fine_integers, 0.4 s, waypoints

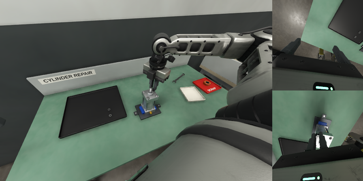R 349 -305 157, 0 0 -100, -97 -23 0, 12. L 395 257 253, 0 0 -100, 0 -100 0, 110. Base. Head -33 45. Camera 108 -44 476, 59 -39 -71, -54 -84 0
34916,-30494,15684,-24646,19447,-22,1203,39472,25669,25286,31413,9,1,11000,0,0,0,-5753,7838

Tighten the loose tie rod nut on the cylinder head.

34616,-30443,15676,-16425,26769,-26,2703,39486,25681,25278,31413,10,3,11000,-2,0,1,-5735,7837
